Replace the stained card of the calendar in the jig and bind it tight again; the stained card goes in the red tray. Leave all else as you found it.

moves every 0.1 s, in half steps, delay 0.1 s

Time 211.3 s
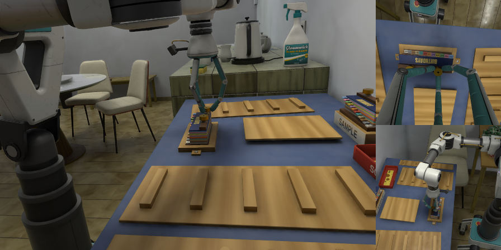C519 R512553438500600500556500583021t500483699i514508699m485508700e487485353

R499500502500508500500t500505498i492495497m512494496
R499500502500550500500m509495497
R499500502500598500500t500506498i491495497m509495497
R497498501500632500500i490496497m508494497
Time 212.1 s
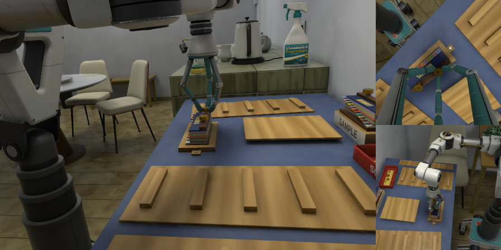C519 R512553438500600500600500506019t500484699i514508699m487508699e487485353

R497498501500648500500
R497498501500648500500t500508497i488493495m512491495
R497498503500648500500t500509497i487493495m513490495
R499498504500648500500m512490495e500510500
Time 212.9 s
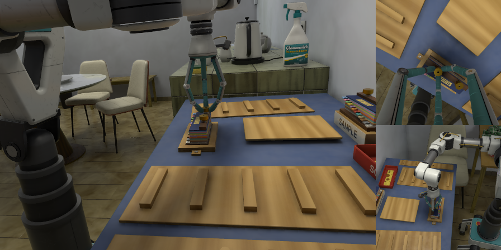C519 R512553438500600500484500401018t500484699i513508699m487508699e487485353

R499498504500648500500
R499498504500648500500
R499498504500648500500
R499498502498648499500
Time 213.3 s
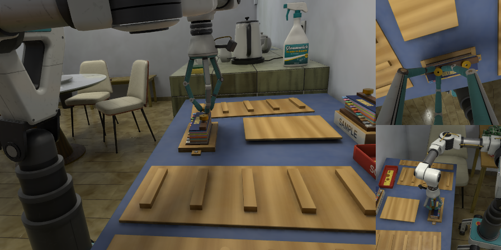C519 R512553438500600500413500450018t500484699i513508699m487508699e487486353

R499498502498648499500
R499498502500648500500
R499498502500648500500i488492495m511489495
R499498502500648500500
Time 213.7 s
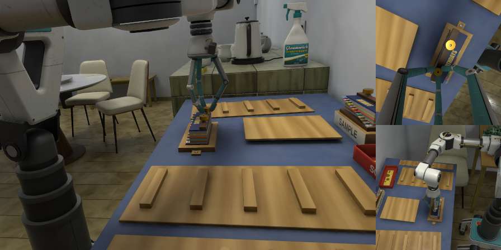C519 R512553438500600500407500537018t500484699i513507699m487508699e487485353

R499498502500646500500t500507498i491494497m508492497
R497498503500646500500t500503499i497499499m503498499
R497498501500640500500t500500499i500501500m500501500
R497498501500598500500t500499500i501501500m499501500
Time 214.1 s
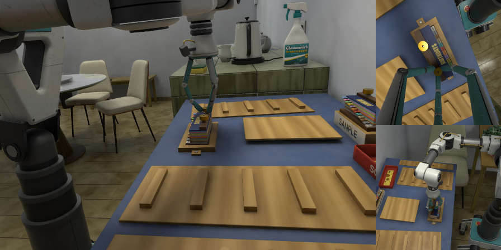C519 R512553438500600500471500596019t500483699i513507699m486507699e487485353

R497498501500550500500t500498500i501501500m498501500
Rt500498500i502502500m498500500
Rt500498500i503502500m498500500
Rt500499500
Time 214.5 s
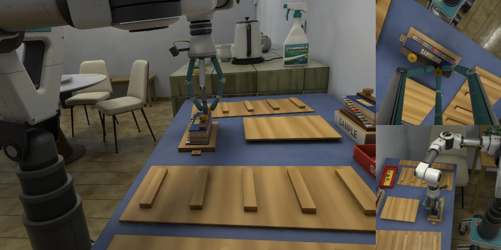C519 R512553438500600500514499599024t500481699i515508699m484510700e487485352

R499500502500492500500i502501500m498501500
R499500502498454499500t500499500
R499500502498408499500t500499501
R499498504498376499500t500499501
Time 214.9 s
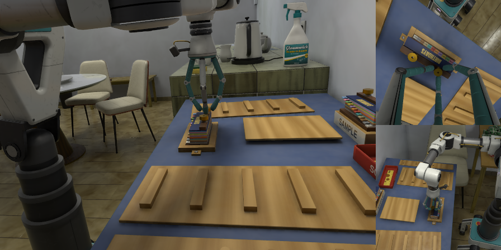C519 R512553438500600500506500600028t500480699i518510699m482510700e487485352

R499498504500362500500
R499498502500360500500t500499500i501501500
R499498502500360500500
R497498501500360500500
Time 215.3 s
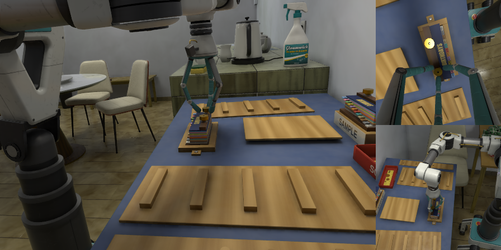C519 R512553438500600500433500574029t500479700i518510699m482511700e487485353

R497498503498360499500
R497498501498358499500
R499498502500358500500
R499498502500358500500
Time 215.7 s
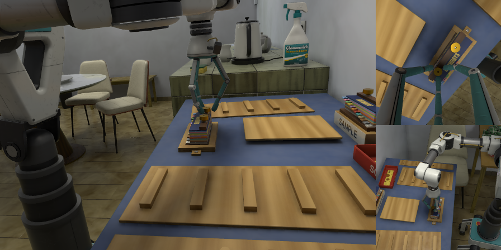C519 R512553438500600500400500499031t500478699i519511699m482511700e487485353

R499500502500360500500
R499500504500360500500
R499498504500360500500
R497498501500360500500
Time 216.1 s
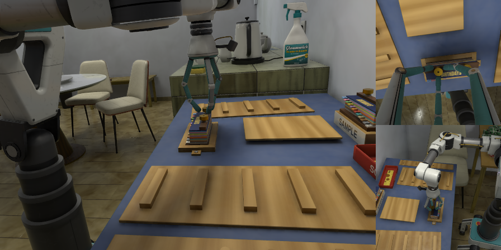C519 R512553438500600500436500423031t500478699i519511699m482511700e487485353

R497498501500360500500
R497498501500360500500
R499498502500358500500
R499498502500358500500
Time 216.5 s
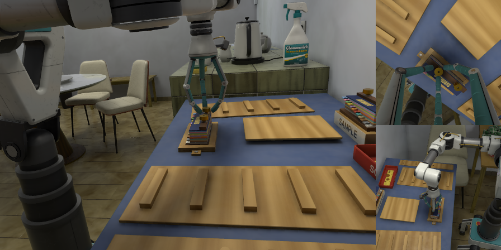C519 R511553438500600500515500401031t500478699i519511699m482511700e487485353

R499498502500358500500
R499498504500360500500
R499498504500360500500t500503500i498499500m503498500
R499498504500360500500t500505500i496498500m505497500
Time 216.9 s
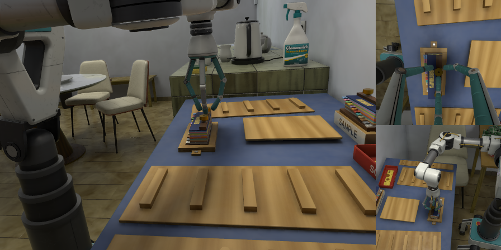C519 R512553438500600500585500447031t500478699i519511699m482511700e487485353

R499500502500368500500t500505500m505497500
R497500501500406500500t500505500i496498500m501499499
Rt500504500i497498500m501500499
R497498501500484500500t500500499i501500500
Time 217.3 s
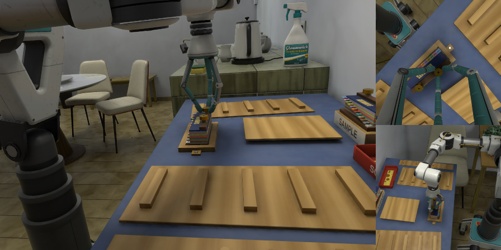C519 R512553438500600500598500522022t500484700i515509699m485508700e487485353

R499498502t500504498i495496498m509495497
Rt500509497i488493496m516492495
R499498502500508500500t500512496i485492494m517491494
R499500504500546500500t500509498i488495496m513493496
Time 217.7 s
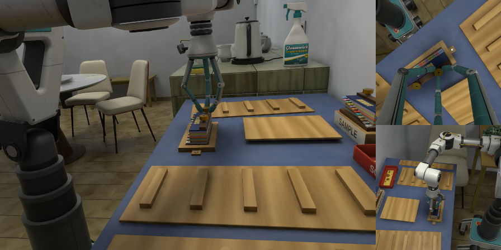C519 R512553438500600500596500528019t500485699i514508699m486507699e487485353

R499502504500588500500
R499502502500600500500
R499502502500592500500t500508497i488496496m513492495
R499502502500580500500t500509496i486495495m515491494
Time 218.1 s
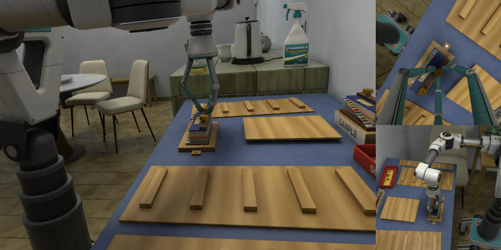C519 R512553438500600500599500489018t500486699i514507699m486508699e487485353

R499502502500574500500t500511496i484494494m516490493
R497502501500572500500t500512496i483493493m518489493
R497502501500572500500
R497502501500574500500i483493494m517489494
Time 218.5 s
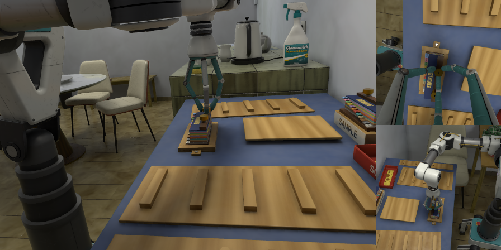C519 R512553438500600501583500445017t500486698i514508699m486508699e487485353

R497500501498574499500
R497500501498572499500
R497502501500572500500i482494494m517488493
R497502501500572500500
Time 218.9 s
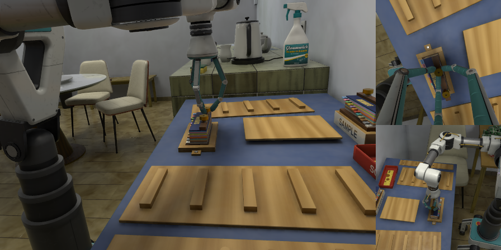C519 R512553438500600500551500414018t500486698i514508699m486508699e487485353

R497500501500572500500
R497500501500572500500
R497502501500572500500
R497502501500574500500
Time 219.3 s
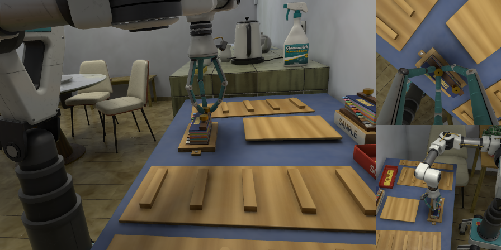C519 R512553438500600500510500400018t500486698i514508699m486508699e487485353

R497502501500570500500i481495493
R499498502500498500500
Rm513485494
hold
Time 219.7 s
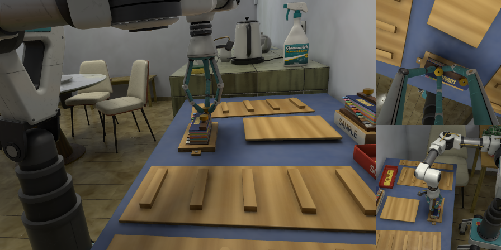C519 R512553438500600500476500403017t500486698i513509699m489509699e487485353

Ri483491494
hold
Ri484489494m516487493
R497500503500512500500t500516495i481487492m520485491
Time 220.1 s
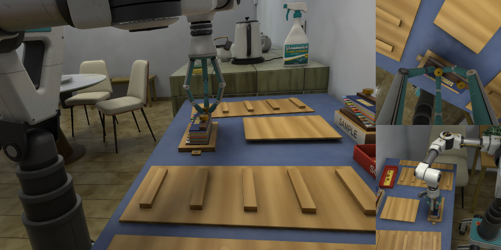C519 R512553438500600500489500401017t500486698i511510699m487508699e487485353

R497500503500530500500i481486491m520484491
R497500503500546500500t500513496i485489493m516487493
R497500503500552500500m514486493
R499500504500554500500t500515495i481490492m515484492
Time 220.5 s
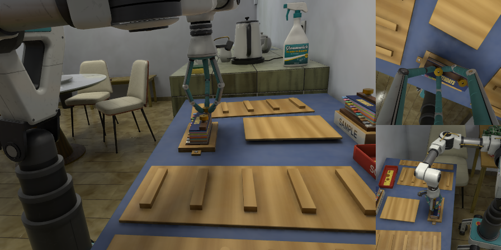C519 R512553438500600500475500403017t500485699i513508699m489508699e487485352

R499500502500552500500t500517494i477489490m515481491
R499500502500540500500i476490490
Rm514480492
R499500502498510499500
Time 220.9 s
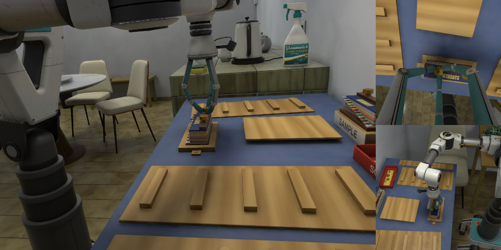C519 R511553438500600501447501415017t500485699i514507699m490509698e487485352

Ri475491490m513479492
hold
hold
R499500502500516500500i475492490m513478491
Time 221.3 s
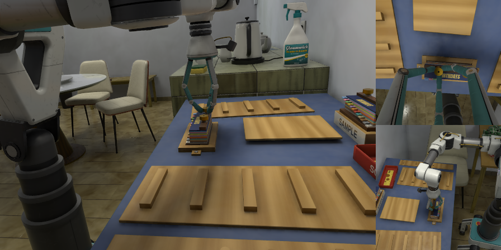C519 R511553438500600500444500417017t500485699i514507699m489509699e487485353

R499500502500528500500
R499500502500526500500m518493493
Rt501513496i477488490m518505496
Rt500513495i479487491
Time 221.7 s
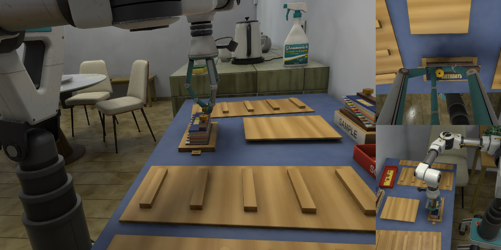C519 R512553438501600500434500424014t500489697i511510698m491490694e487485353

Rt500509497i484485493m514506497
R492504504499500502500t500508497i485484493
Rt500509497
Ri485486493
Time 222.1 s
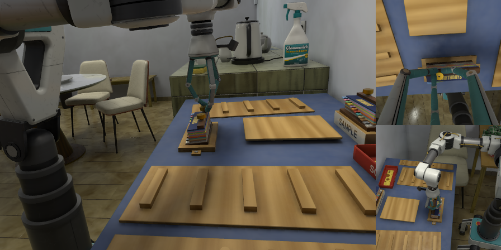C519 R512553438501600500433500426008t500493696i507509697m493489694e487485353

R492500504
R492496504t500506498i489490495m511504498
Rt500502499i496496498m504501499
R494496504t500499500i501500500m500500499
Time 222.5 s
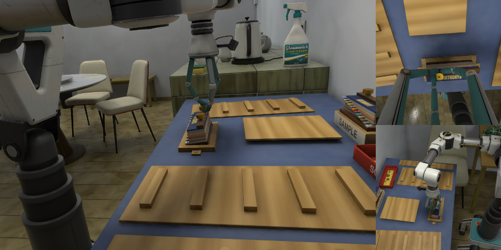C519 R512552438500600500432500426008t500494696i507509697m493489694e487484353

R495496502t500498500m500501500
Rt500499500m501501500
R497494503t500499500i500499500m501502500
Rt500496500i503502500m498503500
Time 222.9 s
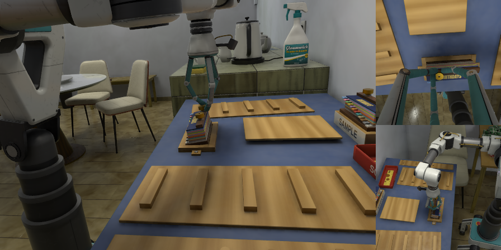C519 R512552438500600500433500426011t500492696i509510697m490488694e487484353

Rt500487502i512505501m489512503
Rt500483503i516506502m485514504
Rt500486503i512503502m485516505
Ri504500501m495515502
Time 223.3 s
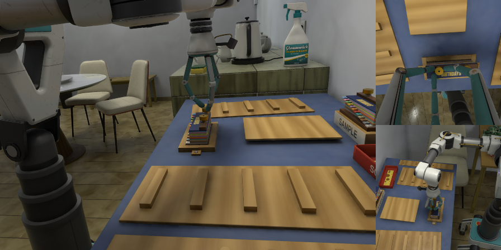C519 R512551438500600500433500426030t500480698i520514698m481498697e487484353

hold
R499500502500498500500t500502500m506504500
R498504499500480500500t500505500i497498500
R499508497500462500500
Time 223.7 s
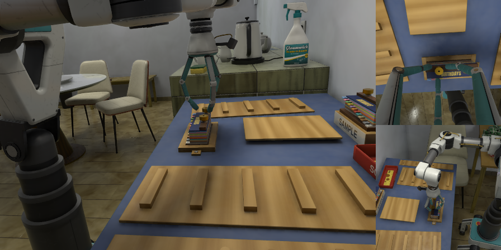C519 R512552438500600500433500426041t500474699i524514699m476513699e487484353

R498506499500448500500i497498500m502499500
R500502500500446500500t500504500i495497500m504498500
R499500502500460500500t500505500i491494500m508495500
Ri491495500m503498500
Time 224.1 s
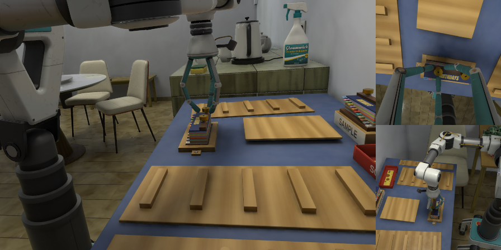C519 R512553438500600500455500411031t500479699i520512699m481511699e487485352

Rt500505500i497498500m503498500
Rt500501500m501499500
Rt500506498i493496497m509495497
Rt500510496i486492494m514492494
Rt500512496i483490494m516491494
Ri485491494
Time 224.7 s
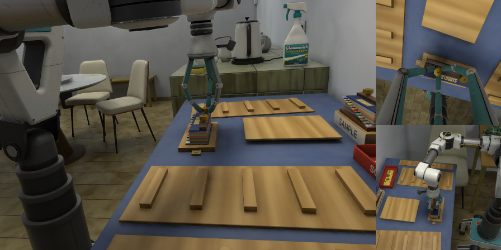C519 R512553437500600500463500407018t500485699i513508698m486508699e487485352

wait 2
R497500503500518500500
R497502503500534500500
R499502502500546500500
R499502502500548500500
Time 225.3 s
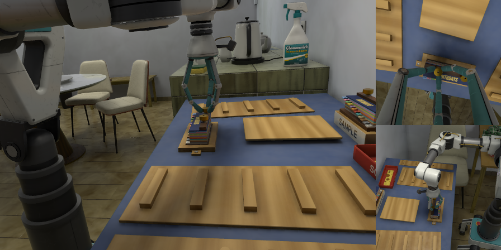C519 R512553438500600500455500411018t500485699i513507699m488509699e487485352

R499502502500550500500t500513496i481492493m514487494
R499502502498550499500t500515495i477492492m515484493
R499502502498552499500t500517494i474492491m516482492
R500502500498548499500i473494490m515482492
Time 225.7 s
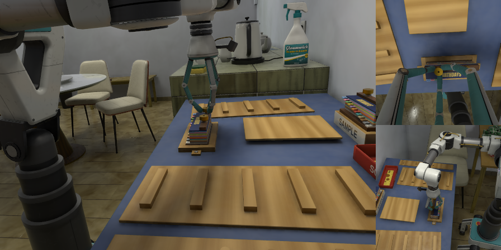C519 R511553438500600500431500428018t500485699i516504699m490510698e487485352

R500500500500534500500i472496490
R499500497500518500500i471497490m514484492
Rm517482491
Ri474499491
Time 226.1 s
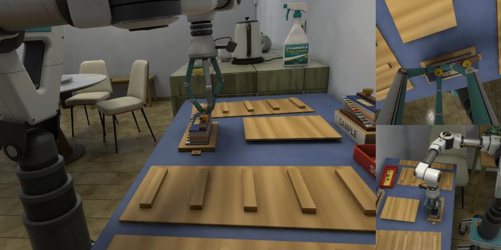C519 R512553438500600500417500445017t500486698i514503698m488509699e487485352

Rt501516494i474500491m518481490
R497500503500502500500
R497500503500512500500t501515494i474501491m518480490
R497500503500524500500
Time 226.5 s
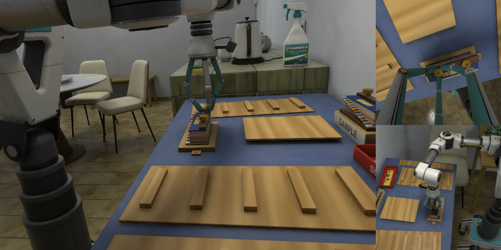C519 R512553438500600500416500446016t500486698i513503698m487509699e487485352

R497500501500534500500t501515495i473502492m517478490
R497500501500536500500t501515495i473503492
R497500503500526500500t501514495i473505492m517477490
R497500503
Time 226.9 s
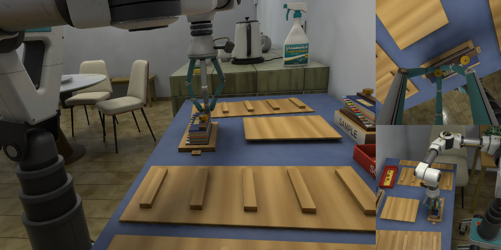C519 R512553437500600500407500462016t500486698i513502698m487510699e487485352

hold
Rm517475490
hold
R497500503500502500500
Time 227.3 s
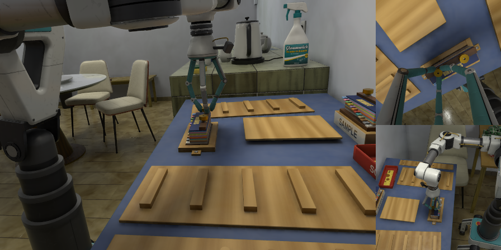C519 R512553437500600500406500465016t500486698i512503698m487509699e487485352

R497500503500512500500
R499500504500520500500
R499500504498518499500
Rm517475489
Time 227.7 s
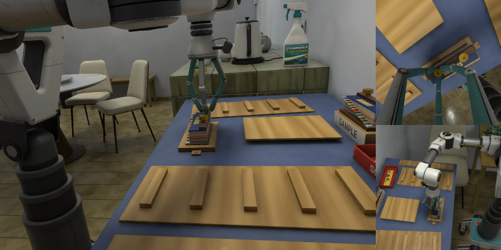C519 R512553437500600500404500472016t500486698i512503698m486509699e487485352

hold
R496500505500502500500
hold
R496500505500500500500t501513496i475504492
R497500503500492500500t501512496i476504493m516477490
R497500503500482500500t501512497i478504494m515478491
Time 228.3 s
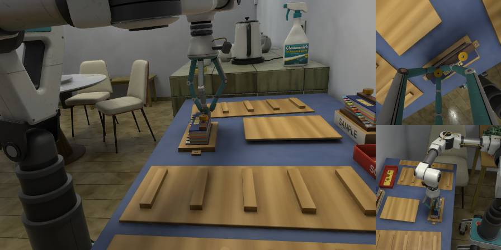C519 R512553437500600500403500474016t500486698i512503698m486509699e487485352

R497500503500466500500t501511497m515479491
R496500505500456500500t501508498i484503496m513487494
R498500506500456500500t500503499i495501499m504496498
R498500506500464500500t500500499i501499500m501502500
